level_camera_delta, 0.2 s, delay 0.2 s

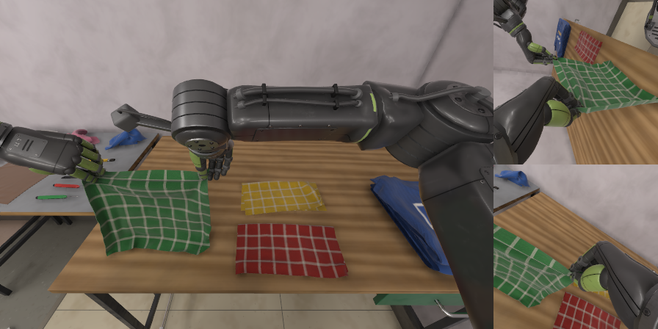R -95 272 326, -15 99 5, 1 -5 100, 0, tips 15 48 123, 23 53 126, 3 48 126, -12 47 122, -28 49 109. L -345 274 323, 7 85 53, -99 0 13, 0, tips 12 -46 123, 22 -49 125, 5 -53 128, -13 -47 122, -28 -49 109. Base. Head 0 36. Camera 1295, 0 60 80, 100 0 0

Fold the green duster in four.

R501524533500500500500t507534478i496473486m502488493r500500500l500500500 L499524533503498500500t509463476i496522488m500517491r500500500l500500500 B500500500 E500501
